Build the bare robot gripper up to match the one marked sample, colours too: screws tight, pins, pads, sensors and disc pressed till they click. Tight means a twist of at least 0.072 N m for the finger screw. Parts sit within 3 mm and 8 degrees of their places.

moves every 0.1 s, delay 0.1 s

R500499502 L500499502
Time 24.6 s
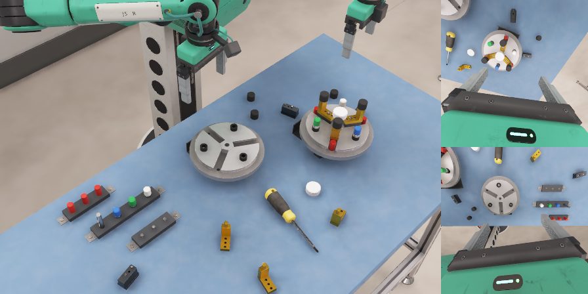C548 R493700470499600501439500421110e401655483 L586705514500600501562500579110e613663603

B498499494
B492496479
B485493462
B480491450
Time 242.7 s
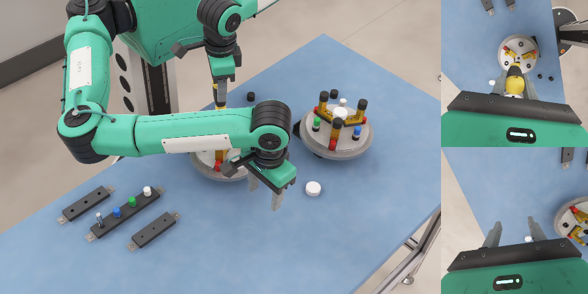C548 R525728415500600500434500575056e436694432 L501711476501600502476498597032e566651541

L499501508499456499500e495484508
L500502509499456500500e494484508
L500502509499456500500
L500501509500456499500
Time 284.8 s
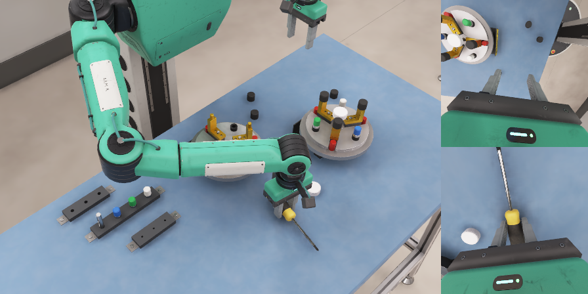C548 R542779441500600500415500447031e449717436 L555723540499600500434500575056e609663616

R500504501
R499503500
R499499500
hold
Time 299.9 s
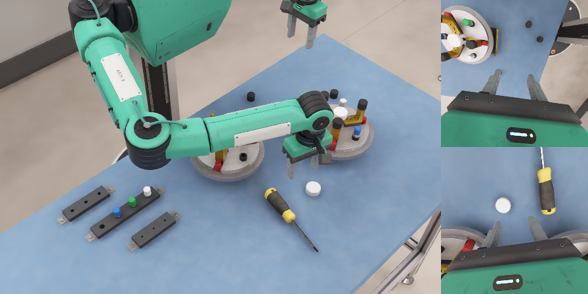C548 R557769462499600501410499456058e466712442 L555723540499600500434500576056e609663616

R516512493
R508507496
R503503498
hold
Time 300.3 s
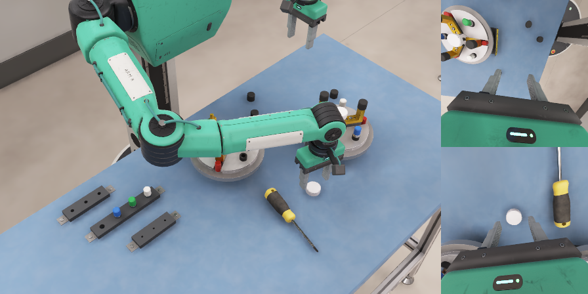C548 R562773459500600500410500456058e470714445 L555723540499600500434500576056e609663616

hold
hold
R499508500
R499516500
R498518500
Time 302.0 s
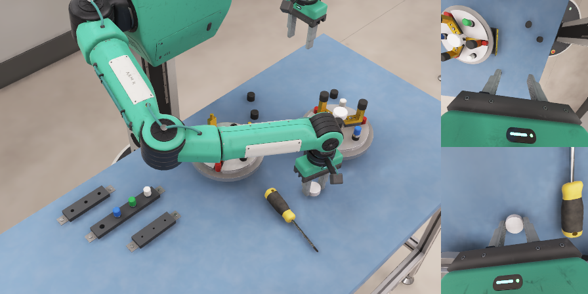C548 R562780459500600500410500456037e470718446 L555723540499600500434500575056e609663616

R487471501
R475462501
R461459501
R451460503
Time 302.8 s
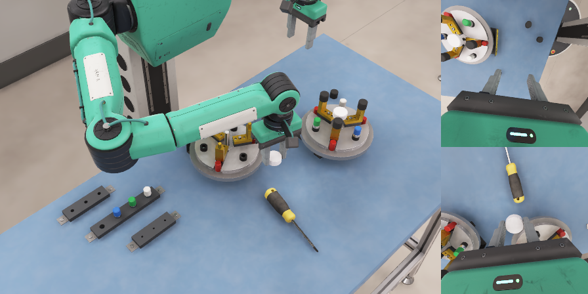C548 R532751463502600499410501456037e446705434 L555723540499600500434500575056e609663617

R450478533
R455485536501501501500
R464494532
R473502526501500501500
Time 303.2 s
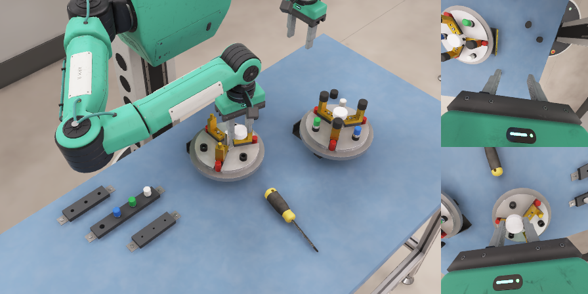C548 R512743477501600500410501456037e432702431 L555723540499600500434500575056e609663617

R483507516
R492508507
R497506503
hold
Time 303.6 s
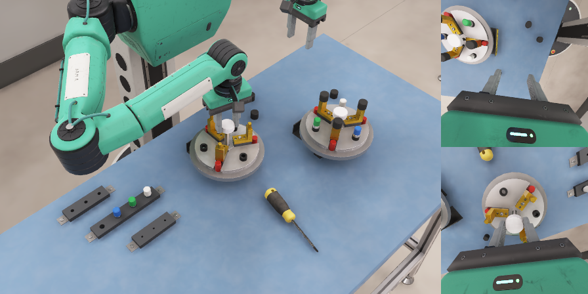C548 R506746483500600500410500456037e429704431 L555723540499600500434500575056e609663616

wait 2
R499500500
R499502500
R499504501
R500505501
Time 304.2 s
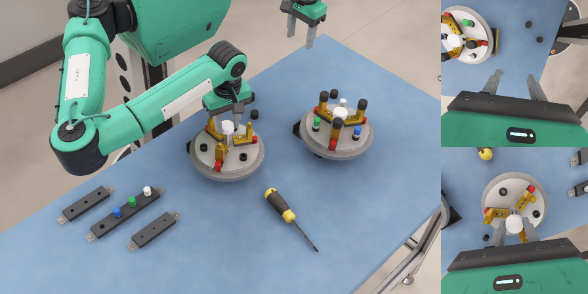C548 R506747483500600500410500456037e429704431 L555723540499600500434500576056e609663616

R500505501
R499504501
R499504501
R499504500
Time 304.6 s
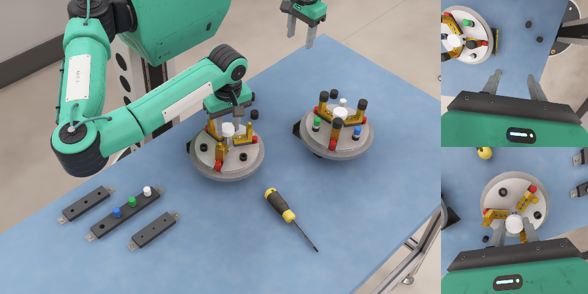C548 R506749483500600500410500456037e429705431 L555723540499600500434500576056e609663616

R499505500
R499505500
R499505501
R499505501
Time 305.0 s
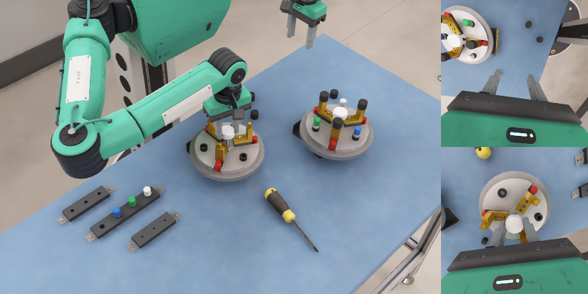C548 R506752483500600500410500456037e429707431 L555723540499600500434500575056e609663616

R499506501
R499508501
R499509500
R499508500
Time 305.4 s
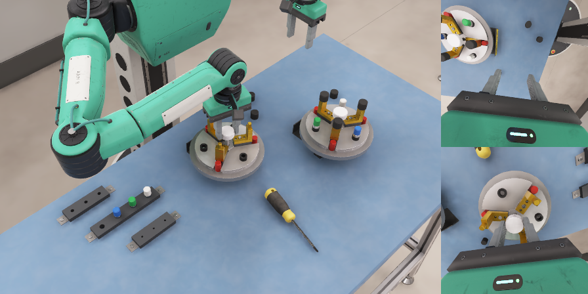C548 R506752483501600500410501456037e429707431 L555723540500600500434500575056e609663616

hold
hold
R499503501500500500500
R499500501500500500511
R499499501
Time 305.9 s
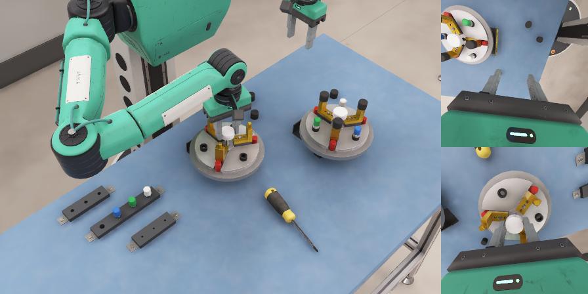C548 R506752483501600500410501456047e429707431 L555723540499600500434500576056e609664616

hold
hold
R499498501
R499493500
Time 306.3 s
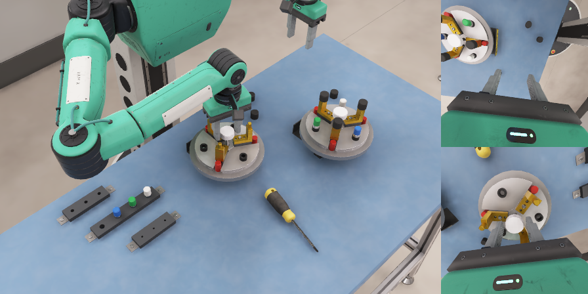C548 R506752483501600500410501456048e429707431 L555722540500600500434500576056e609663616

R498486499
R493477496500501500500
R484472491500504500500
R468480482500508500500e459487498
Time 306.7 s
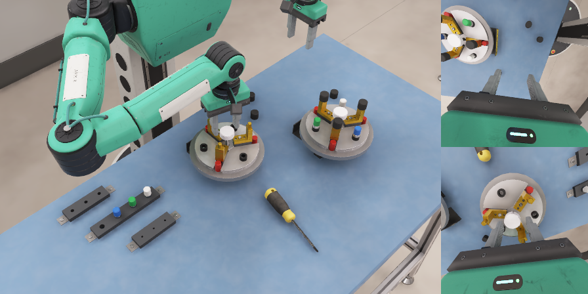C548 R503743481501600500409501458048e425702431 L555723540499600500434500576056e609663616

R455494473500511500486
R449506469500512500500
R448512468500513500500
R449515469500513500500
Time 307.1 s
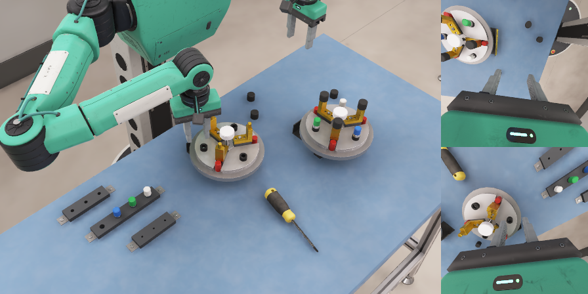C548 R485744469501600500404501473034e404701432 L555723540499600500434500576056e609663616

R449519469500513501500
R451522470500512501500
R453523471500512500500
R457524474500511500500
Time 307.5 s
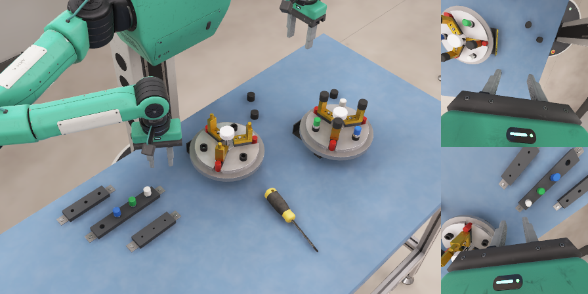C548 R461754454501600501400501494034e367702446 L555723540499600500434500575056e609663616

R462525478500510501500
R471524483500507501500
R480522488499505500500
R489516494499503500500
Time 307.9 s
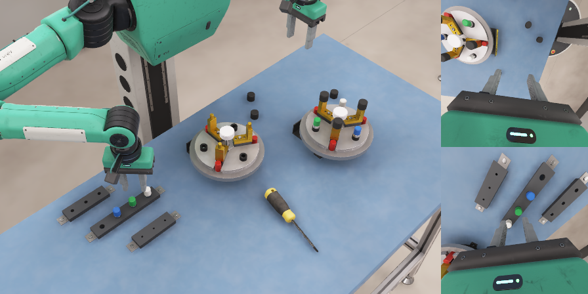C548 R447765446501600501400501506034e355701455 L555723540499600500434500575056e609663616

R495510498
R499505500
hold
hold
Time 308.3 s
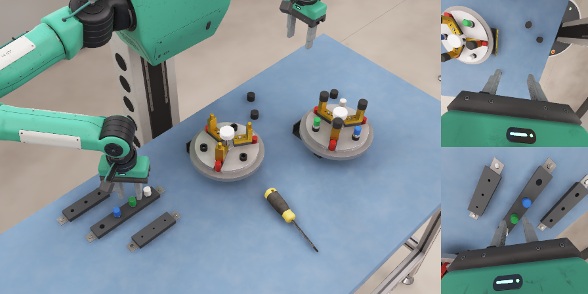C548 R446768445501600501400500507034e354701456 L555723540500600500434500575056e609663616

hold
hold
hold
R501498502
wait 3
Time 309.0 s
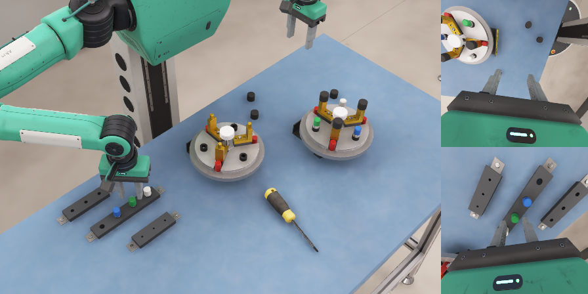C548 R447768445500600500400500506034e354701455 L555723540500600500434500576056e609663616

R500507501
R499514502
R499515502
R499512501
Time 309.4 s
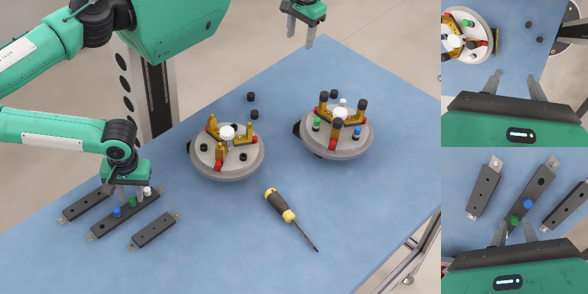C548 R446772446500600500400500507034e355701455 L555723540500600500434500576056e609663616

R500506501
hold
hold
R500499501500500500466
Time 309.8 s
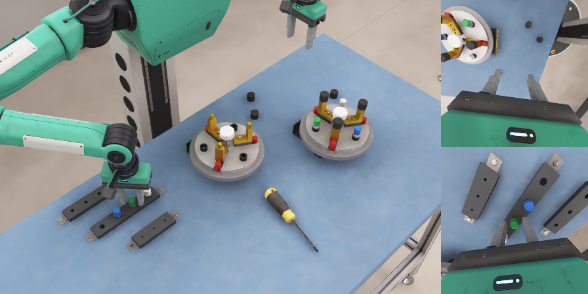C548 R446774446500600500400500507034e355702455 L555723540500600500434500575056e609663616

hold
hold
hold
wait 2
R500491501
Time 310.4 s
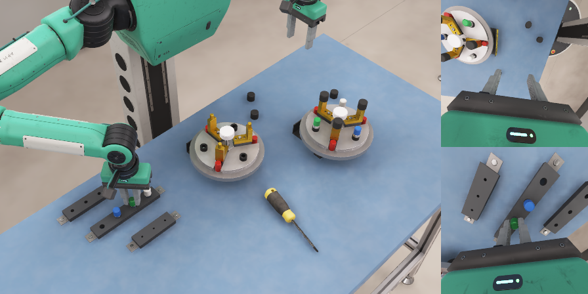C548 R446774446500600501400500507017e355702455 L555723540500600500434500575056e609663616

R501482503
R509470509
R520463516
R534466527e532504475
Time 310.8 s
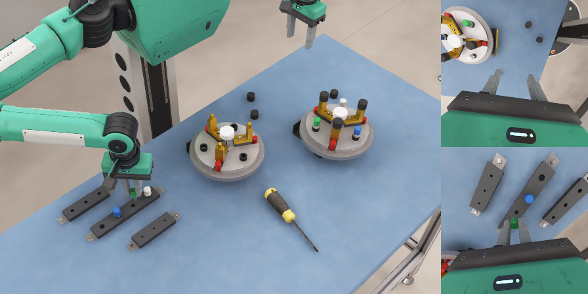C548 R449765448501600500400501507017e355701454 L554722540500600500434500575056e609663616

R546474536e549506466
R551478539e561505463
R551479540e570505467
R549479540e572503472
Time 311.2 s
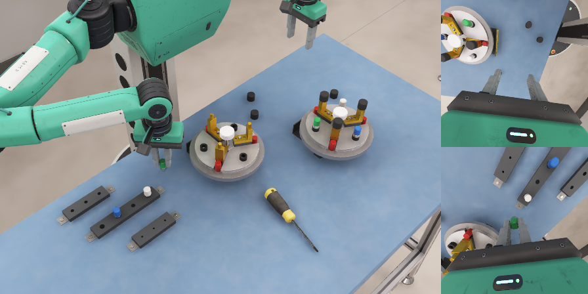C548 R469754462500600500400500507017e375703441 L555723540500600500434500575056e609663616

R546481537e570499479
R538490531e561501487
R529497524e546502493
R517505514
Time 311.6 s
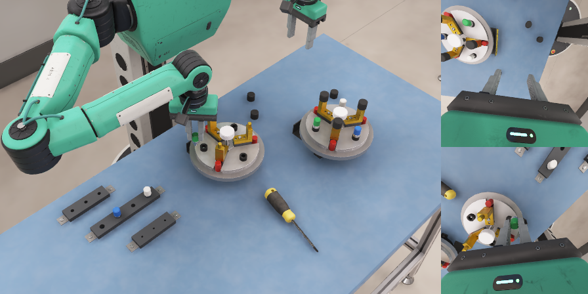C548 R489748478499600500400499506017e409704431 L555723540499600500434500576056e609663616

R507508507
R501506503
R499502501
hold
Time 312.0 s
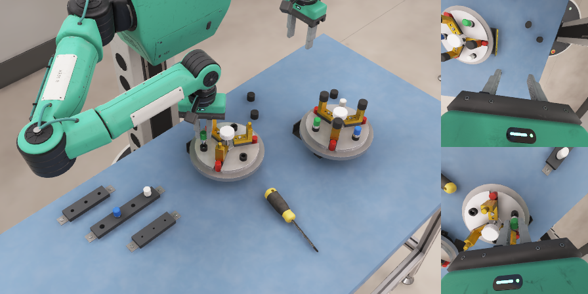C548 R491750480500600501400500506017e412705431 L555723540500600500434500576056e609663616

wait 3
R499499500
hold
R499499500
hold
hold
R499500501
R499502501
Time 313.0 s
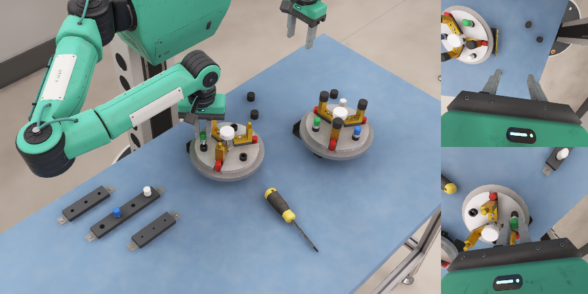C548 R491750479500600501400500506017e412705431 L555723540499600500434500575056e609663616

R499503501
R499504501
R499504501
R500504501
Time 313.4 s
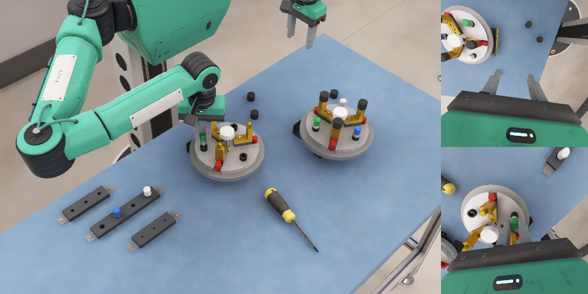C548 R490752479500600500400500506017e412706431 L555723540499600500434500576056e609663616

R500505501
R499505501
R499504501
R499504501
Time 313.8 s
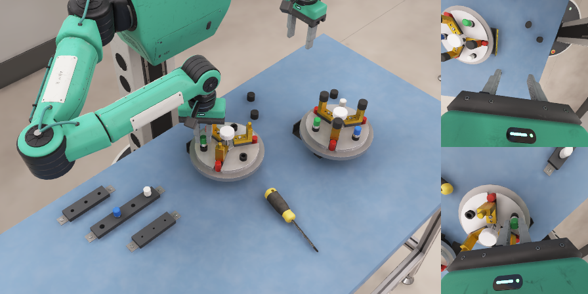C548 R490755479500600501400500506017e411708431 L555723540499600500434500576056e609663616

R500505501
R500505501
R499506501
R499508501
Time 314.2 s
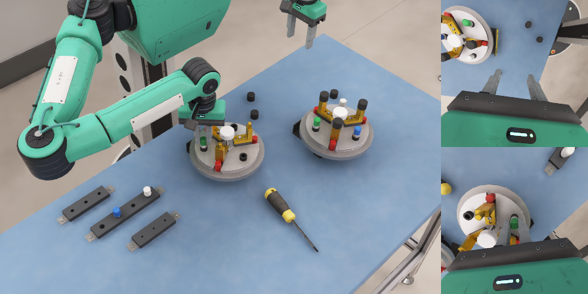C548 R491756479500600500400500506017e411708431 L555722540500600500434500576056e609663616

R499509501
R499509501
hold
hold
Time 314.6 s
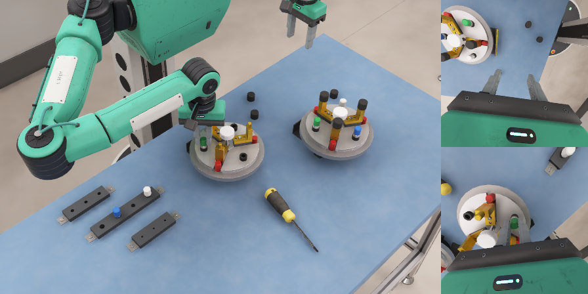C548 R491756479500600500400500506017e411709431 L555723540500600500434500576056e609663616

R499504501500500500500
R499500501500500500511
hold
R499499501
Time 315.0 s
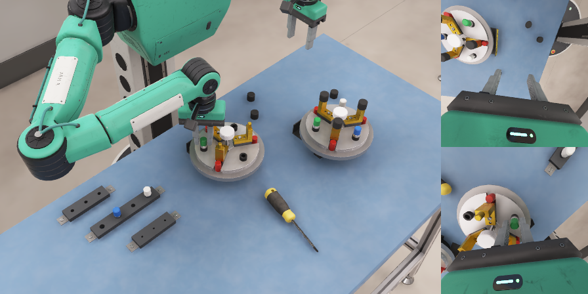C548 R491756479500600500400500507028e411709431 L555723540499600500434500575056e609663616

hold
R499497501
R500492501
R498486499
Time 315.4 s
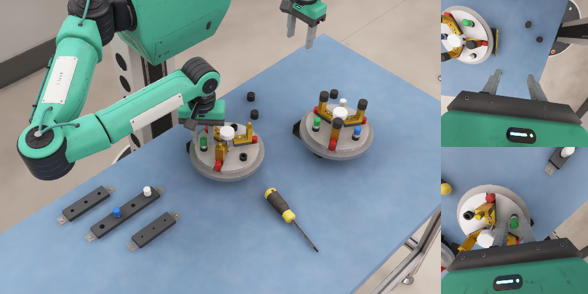C548 R490755480500600500400500506028e411708431 L555722540500600500434500576056e609663616

R489481492
R478481484
R464492474
R454505465500500500506
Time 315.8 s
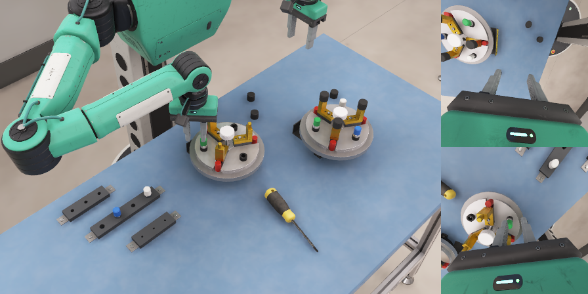C548 R484748474501600500400501506028e404705432 L555723540499600500434500576056e609663616

R448513461
R448515461
R449515461
R451515461
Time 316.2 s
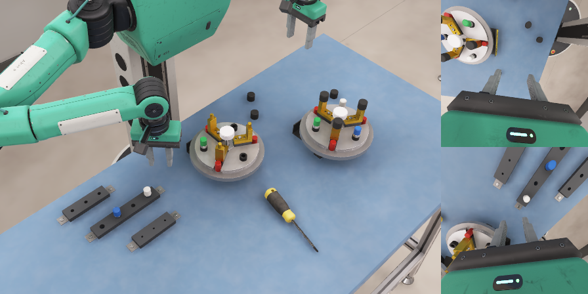C548 R459755455501600501400501506034e366703446 L555722540499600500434500575056e609663616

R453516463
R457517467
R466518474
R475519482
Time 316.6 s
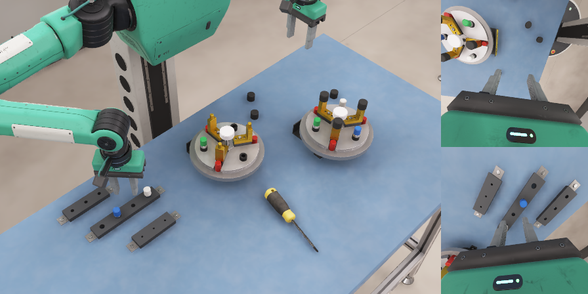C548 R443762442501600501400501507034e352699457 L555722540500600500434500575056e609663616

R486516490
R494511497
R499505500500500500500
hold
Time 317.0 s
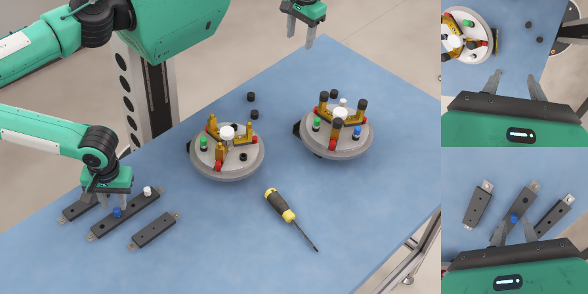C548 R437768437501600500400501506034e348698461 L555723540500600500434500575056e609663616

hold
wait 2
R501499502
hold
hold
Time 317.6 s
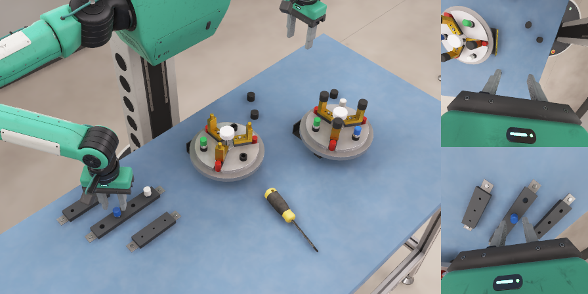C548 R438768438501600501400501506034e348698461 L555723540500600500434500576056e609663616

hold
R500505501
R500512501
R500513501
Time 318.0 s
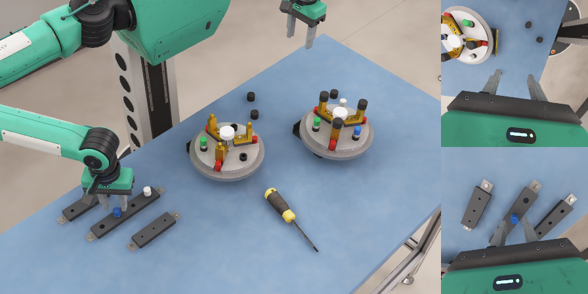C548 R438771438501600501400501506034e349698461 L555723540500600500434500576056e609663616

R500511501
R500506501
hold
hold
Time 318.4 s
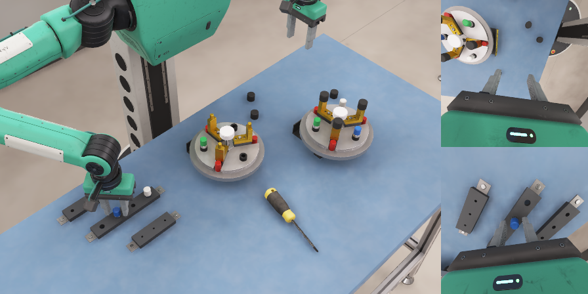C548 R438774438501600501400501506034e349699460 L555723540500600500434500575056e609663616

R500499501500500500466
hold
hold
hold
hold
